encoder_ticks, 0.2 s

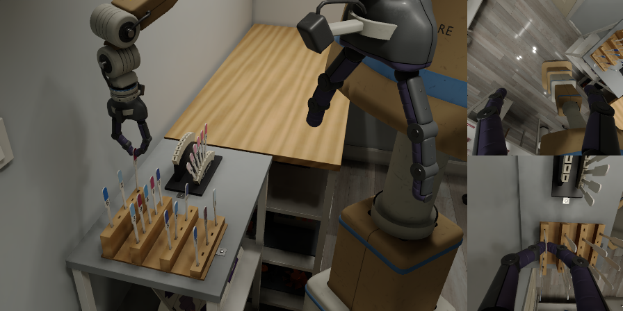R joints 80 44 -109 61 -66 4 -25, 413 -462 187, -5 -5 -100, -70 71 0, 0, tips 0 -5 145, 0 8 146. L joints 135 18 -108 96 -84 41 -106, 369 178 536, 0 0 -100, 0 -100 0, 126, tips 0 75 146, 0 -74 147. Torso joints 722. Base. Camera 672 441 770, -43 -72 -54, -87 50 2
2957,2553,803,2745,1292,2095,1760,0,0,-5,145,0,8,146,3579,2255,823,3145,1096,2518,841,126,0,75,146,0,-74,147,722,0,0,2048

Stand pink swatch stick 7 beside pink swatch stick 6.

2988,2599,817,2822,1256,2077,1781,0,0,10,137,0,-14,134,3579,2255,824,3146,1096,2518,841,126,0,75,146,0,-74,147,722,0,0,2048
